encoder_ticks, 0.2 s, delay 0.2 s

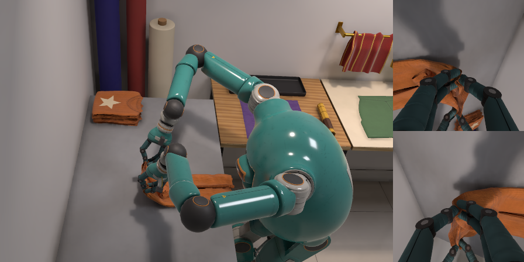R joints 113 68 -85 122 76 -62 -99, 508 -99 106, 37 22 -90, -92 -2 -38, 0, tips 0 -8 146, 12 5 147, -12 5 147. L joints 118 56 -87 118 -106 65 91, 508 33 107, 38 -20 -90, 92 1 39, 0, tips 0 8 146, 12 -5 147, -12 -5 147. Torso joints 407. Base. Camera 484 1099 1290, -9 -76 -65, -100 5 9
3335,2826,1078,3437,2910,1341,919,0,0,-8,146,12,5,147,-12,5,147,3385,2688,1056,3386,839,2790,3087,0,0,8,146,12,-5,147,-12,-5,147,407,0,0,2048

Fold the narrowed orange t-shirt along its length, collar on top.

3338,2861,1084,3591,2720,1294,1075,1,0,8,138,12,-9,141,-12,-7,141,3413,2694,1041,3529,666,2855,3247,0,0,-8,137,12,9,140,-12,7,141,406,0,0,2048
